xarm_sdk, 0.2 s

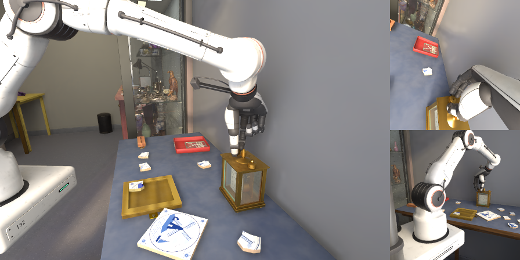R 734 159 157, 0 0 -100, 32 95 0, 26, tips 22 43 177, 34 90 178, 9 90 178, -14 57 94, -30 55 85. Base. Camera 627 -439 398, -4 95 -30, 100 4 -1
arm.set_servo_cartesian([734.0, 158.6, 157.2, 179.9, -0.1, 161.1])
arm.set_gripper_position(160)
arm.move_thumb(21.6, 43.0, 176.9)
arm.move_index(33.9, 90.1, 178.0)
arm.move_middle(9.0, 90.0, 178.1)
arm.move_ring(-14.2, 57.2, 94.1)
arm.move_little(-30.0, 55.3, 84.8)
base.move(0.0, 0.0, 0.0)

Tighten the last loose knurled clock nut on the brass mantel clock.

arm.set_servo_cartesian([733.6, 158.8, 157.3, 180.1, -0.6, 161.1])
arm.set_gripper_position(161)
arm.move_thumb(21.8, 42.4, 176.9)
arm.move_index(34.0, 90.0, 178.0)
arm.move_middle(9.0, 90.4, 177.9)
arm.move_ring(-14.3, 57.4, 93.5)
arm.move_little(-29.5, 55.2, 84.9)
